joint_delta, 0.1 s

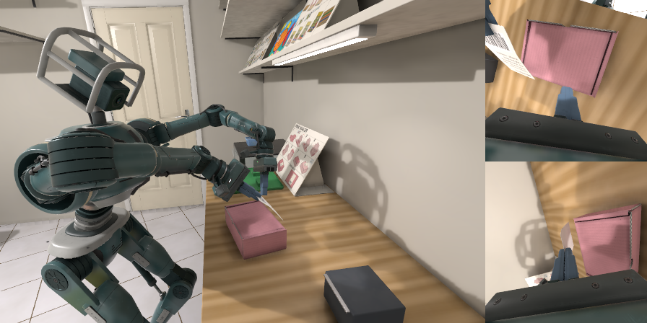R joints 113 34 -113 118 -129 52 -9, 525 -47 181, 70 31 -64, -59 -25 -77, 0. L joints 107 30 -113 79 -54 64 64, 540 93 127, -2 -39 -92, -44 83 -34, 0. Torso joints 324. Base. Camera 591 -708 500, -14 94 -30, 99 14 -5

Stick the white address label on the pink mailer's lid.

R502455510527485535556500 L500499500499500500500500
